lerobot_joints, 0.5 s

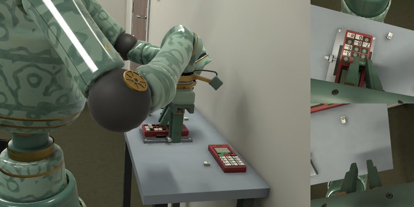R joints 40 46 -53 125 100 -128 108, 358 -208 879, 1 -1 -100, 1 -100 1, 20. L joints 49 7 -59 77 113 -140 -67, 383 29 822, -41 -1 -91, -1 100 0, 14. Torso joints 348. Base. Camera 160 -924 1196, 19 93 -31, 98 -18 6
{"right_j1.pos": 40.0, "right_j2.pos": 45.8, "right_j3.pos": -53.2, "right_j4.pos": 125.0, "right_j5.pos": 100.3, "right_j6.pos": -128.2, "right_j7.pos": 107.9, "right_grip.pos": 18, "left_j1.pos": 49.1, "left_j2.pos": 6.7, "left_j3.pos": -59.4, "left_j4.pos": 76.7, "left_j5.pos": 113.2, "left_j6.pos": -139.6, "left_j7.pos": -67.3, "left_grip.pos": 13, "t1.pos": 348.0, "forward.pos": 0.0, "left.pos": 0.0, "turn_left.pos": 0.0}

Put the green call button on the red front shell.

{"right_j1.pos": 40.0, "right_j2.pos": 45.8, "right_j3.pos": -53.2, "right_j4.pos": 125.0, "right_j5.pos": 100.3, "right_j6.pos": -128.2, "right_j7.pos": 107.8, "right_grip.pos": 18, "left_j1.pos": 48.8, "left_j2.pos": 6.4, "left_j3.pos": -59.3, "left_j4.pos": 76.2, "left_j5.pos": 112.6, "left_j6.pos": -139.4, "left_j7.pos": -67.9, "left_grip.pos": 8, "t1.pos": 348.0, "forward.pos": 0.0, "left.pos": 0.0, "turn_left.pos": 0.0}
